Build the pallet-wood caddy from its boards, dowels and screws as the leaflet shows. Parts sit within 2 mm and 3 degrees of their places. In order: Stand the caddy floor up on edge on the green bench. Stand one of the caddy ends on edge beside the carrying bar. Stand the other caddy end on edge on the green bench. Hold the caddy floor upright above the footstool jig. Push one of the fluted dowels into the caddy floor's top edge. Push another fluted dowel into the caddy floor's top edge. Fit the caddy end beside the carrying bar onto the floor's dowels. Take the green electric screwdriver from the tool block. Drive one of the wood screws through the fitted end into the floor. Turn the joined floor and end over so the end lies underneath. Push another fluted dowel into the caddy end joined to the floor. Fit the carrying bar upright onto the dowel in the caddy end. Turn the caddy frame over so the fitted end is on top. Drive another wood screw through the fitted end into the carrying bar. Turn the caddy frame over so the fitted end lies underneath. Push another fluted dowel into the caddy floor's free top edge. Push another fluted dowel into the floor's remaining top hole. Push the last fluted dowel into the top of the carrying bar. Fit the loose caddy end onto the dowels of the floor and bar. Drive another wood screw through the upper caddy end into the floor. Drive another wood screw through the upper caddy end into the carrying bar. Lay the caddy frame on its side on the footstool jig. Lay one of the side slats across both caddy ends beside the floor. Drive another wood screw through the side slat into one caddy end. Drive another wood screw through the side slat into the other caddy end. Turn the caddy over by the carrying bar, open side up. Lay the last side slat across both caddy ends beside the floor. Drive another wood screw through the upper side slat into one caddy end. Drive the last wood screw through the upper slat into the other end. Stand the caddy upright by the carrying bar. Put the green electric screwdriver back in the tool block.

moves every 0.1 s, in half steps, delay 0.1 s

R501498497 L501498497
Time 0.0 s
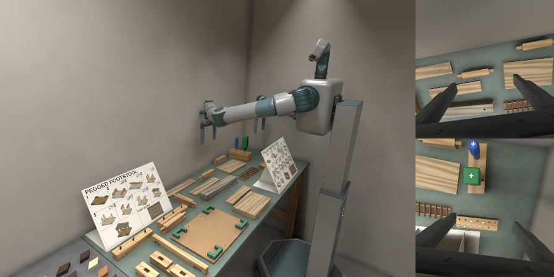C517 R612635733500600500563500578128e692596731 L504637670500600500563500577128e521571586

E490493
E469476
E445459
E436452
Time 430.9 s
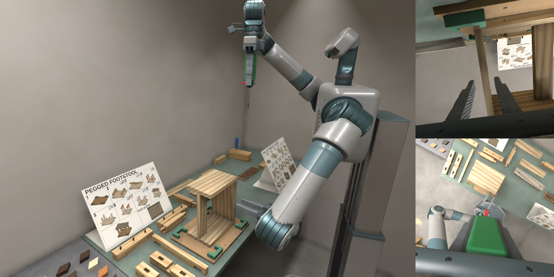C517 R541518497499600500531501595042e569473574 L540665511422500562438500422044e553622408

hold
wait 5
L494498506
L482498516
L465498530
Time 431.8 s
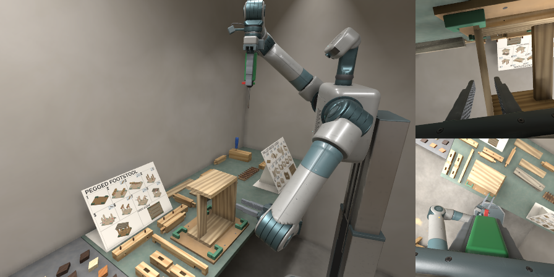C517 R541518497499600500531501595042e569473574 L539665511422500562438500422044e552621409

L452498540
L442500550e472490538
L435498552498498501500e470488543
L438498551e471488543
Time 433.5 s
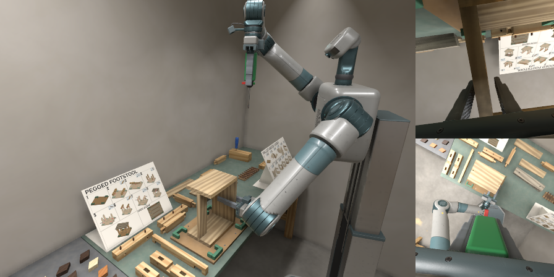C517 R541518497499600500531501595042e569473574 L518665527421500561439500421038e544618421

L503498501499500503477
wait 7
L503498501500500500500
hold
hold
R509502516
R517508534
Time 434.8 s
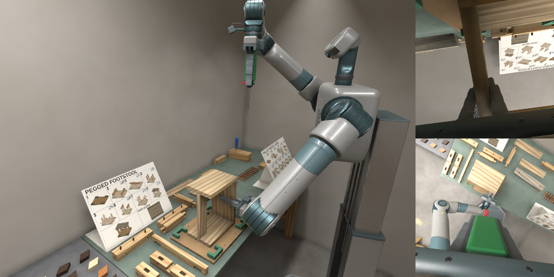C517 R541518497499600500531500595042e570473575 L518665527421500561439500421018e544618421

R527520565501500497500
R537530591501500496500
R542538606
R546540611501500496500e527532611 L503498501
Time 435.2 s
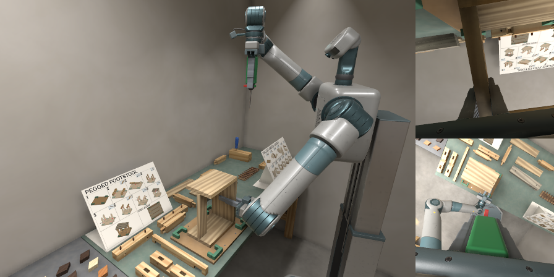C517 R545523508500600500531500595042e571475584 L518665527421500561439500421018e544618421

R545540610503502495500e531532606
R544540608503502495500e534534602
R542542606503502495500e536540600
R540544607e538546601
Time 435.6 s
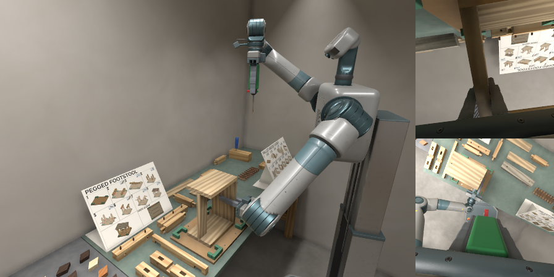C517 R553531530503600500532499595042e577482608 L518665527421500561439500421018e544619421

R540548609501502496500e544550599
R540548609
R541552611501502497500
R541552611503504497500
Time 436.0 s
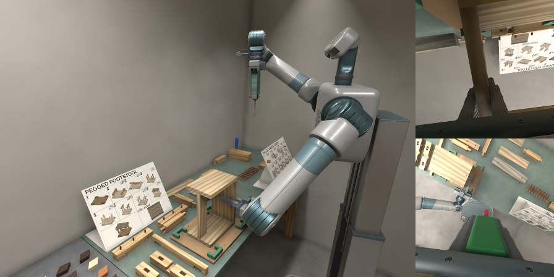C517 R559540549504600500533498594042e586491626 L518665527421500561439500421018e544619421

R541554611
R540554607501504497500
R539556605501504497500
R539556603501504497500
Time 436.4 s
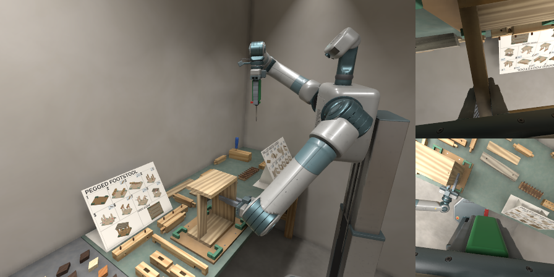C517 R565549566506600501535497594042e595499638 L518665527421500561439500421018e544619421

R536558602502506499500
R536558602
R536560602500506500500e600564559
R539562603502506499500e605562553
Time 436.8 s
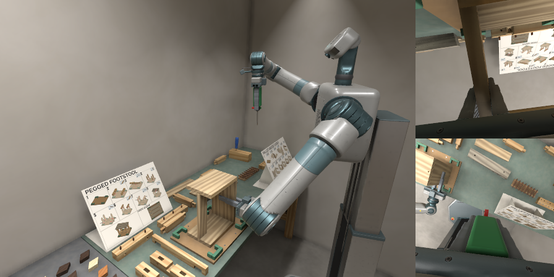C517 R571560584506600501538497593042e610511650 L518665527421500561439500421018e544619421

R539562603502506499500
R541564603502506499500
R541564603500506500500
R541566603501506502500
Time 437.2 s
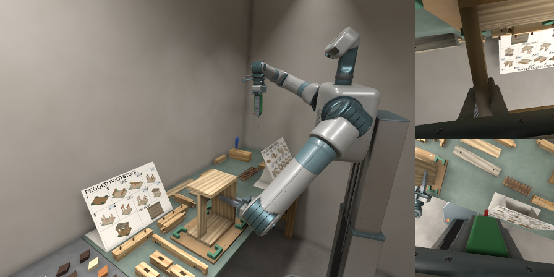C517 R578574605507600500541497591042e634525661 L518665528421500561439500421018e544618421

R541566603503506501500
R541566603503506501500
R543566602503506501500
R544566601501506502500
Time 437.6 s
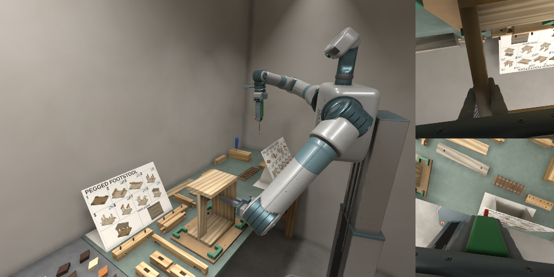C517 R584584621506600500544497590042e649533663 L518665528421500561439500421018e544619421

R544566601501506502500
R544564601503508501500
R546564599503508501500
R548564598503506501500
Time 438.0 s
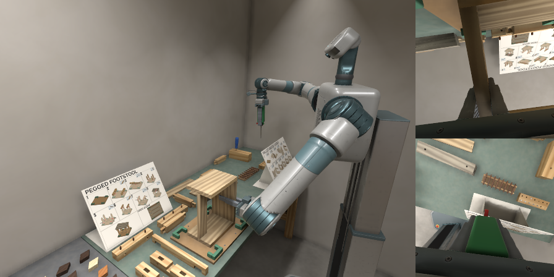C517 R593598641506600499549498587042e671539661 L518665528421500561439500421018e544618421

R547564596501506504500
R549564596501506504500
R549562596503506503500e553510483
R550560593503506503500e546512486 Le496500499
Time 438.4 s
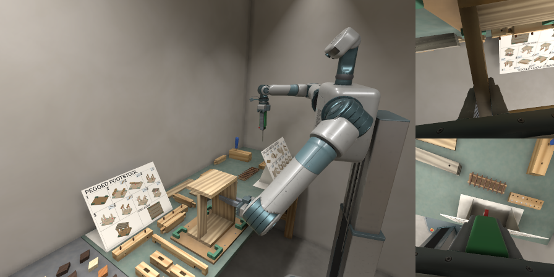C517 R600609656505600499551499586042e681541659 L518665528421500561439500421018e544618421

R552560593503506503500
R552558591501506504500
R553558590
R555558588503506501500
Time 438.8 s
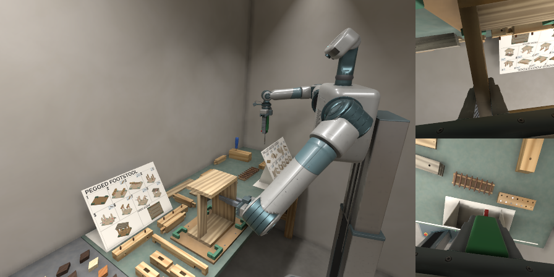C517 R610622675503600499554499584042e690542655 L518665528421500561439500421018e544619421

R555556588503506503500
R556556585
R557554587503504503500
R559554586503504503500e498508501 Le498496501
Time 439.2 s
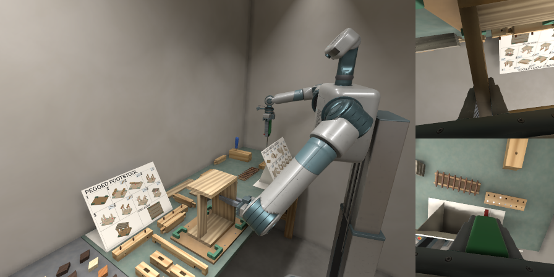C517 R620632691502600499557500582042e692542655 L518665528421500561439500421018e544619421

R562554590503506503500e492510502
R564556589
R561558586503506503500
R554560577
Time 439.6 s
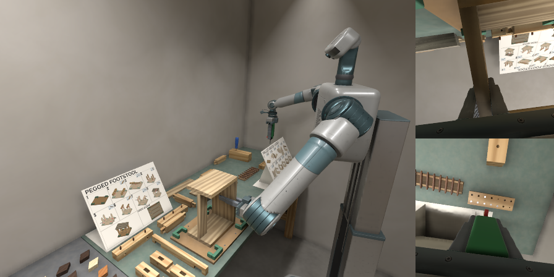C517 R631643707500600499559500581042e690543655 L518665528421500561439500421018e544619421

R539560557
R525558534503502501500
R511546515
R505532503
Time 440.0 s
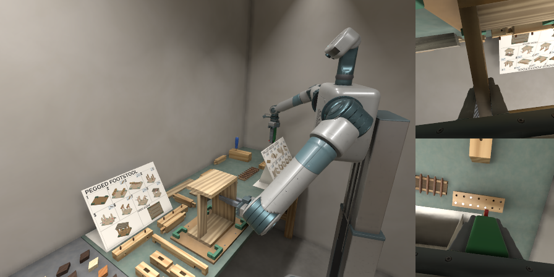C517 R636654715499600500560500580042e684544657 L518665528421499561439500421018e544619421

R501516497
hold
hold
hold
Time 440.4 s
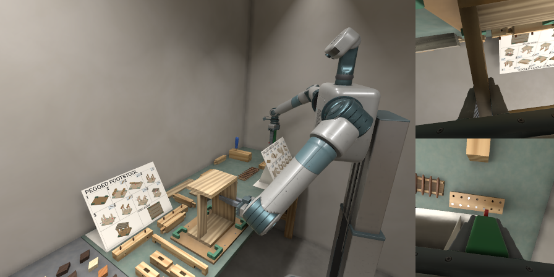C517 R636657715499600500561500580042e683545658 L518665528421500561439500421018e544619421

hold
hold
R499492496
hold
R499492496
hold
R501494496
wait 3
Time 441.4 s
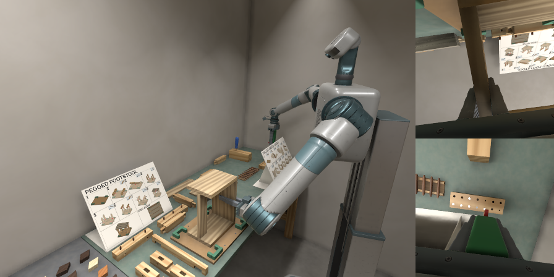C517 R636657715499600500561500580042e683545658 L518665528421499561439500421018e544619421

R501500497
R503508497
R503520495
R505530494
R505536494
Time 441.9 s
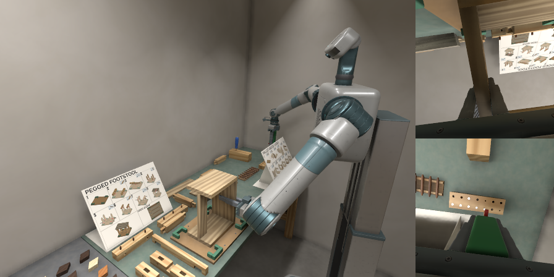C517 R636659715499600500560500580042e682545658 L518665528421499561439500421018e544619421

R505536496
R505530496
R503522495
R503516497
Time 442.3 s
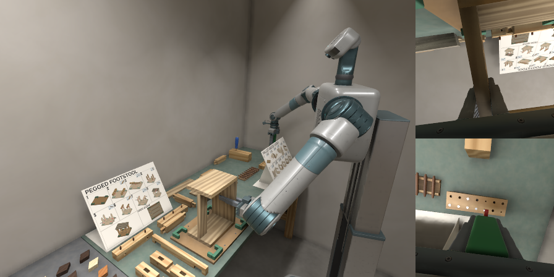C517 R637667714499600500560500580042e677546659 L518665528421499561439500421018e544619421

R501512497
R497510499
R497506497
hold
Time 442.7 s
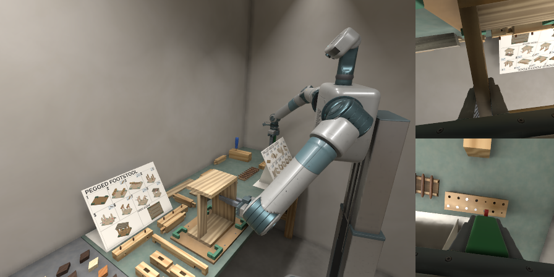C517 R636669714499600501561500580042e675547660 L518665528421499561439500421018e544619421

R503504495
R505502494
R506500494
R508500498
